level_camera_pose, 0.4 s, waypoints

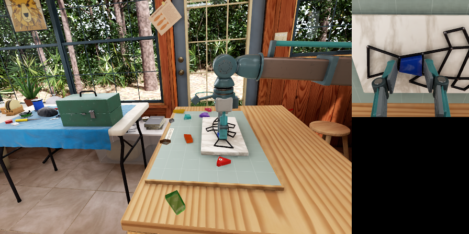R 145 296 604, 0 100 0, 10 0 99, 41. Base. Camera 346, -2 36 93, 100 6 0
R536574401500600500510500599041 B500500500

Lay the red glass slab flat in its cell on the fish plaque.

R535568395500600500520500598051
